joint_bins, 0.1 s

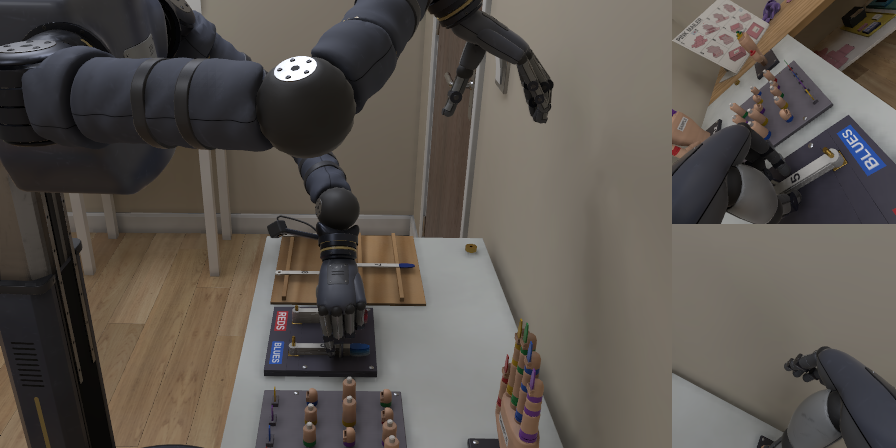R joints 93 21 -70 90 -122 95 -119, 608 -50 425, 0 0 -100, 100 0 0, 96, tips 15 -12 123, 21 106 124, 4 106 125, -13 107 122, -28 104 102. L joints 44 27 -83 98 60 -41 -20, 389 -53 26, 2 -9 -100, -7 99 -9, 9, tips 15 -30 124, 15 -64 126, 7 -44 73, -10 -40 64, -21 -40 58. Torso joints 771. Camera 449 -951 699, -5 89 -45, 100 6 0

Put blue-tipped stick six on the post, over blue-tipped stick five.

128 128 128 128 128 128 128 255 128 128 128 128 128 128 128 128 128 128 128 128 128 128 128 129 129 129 130 128 126 130 26 128 128 128 128 128 128 128 128 128 128 128 128 128 128 128 128
